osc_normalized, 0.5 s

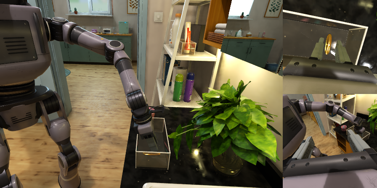R 439 -92 440, -30 93 -21, 95 29 -5, 94. L 602 355 58, 27 22 -94, 70 -72 3, 34. Camera 917 -22 508, -66 63 -42, 68 73 2

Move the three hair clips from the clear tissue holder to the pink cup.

[0.000, 0.000, 0.000, 0.000, 0.000, 0.000, -1.00, 0.023, 0.020, -0.087, -0.001, 0.001, 0.012, 0.28]
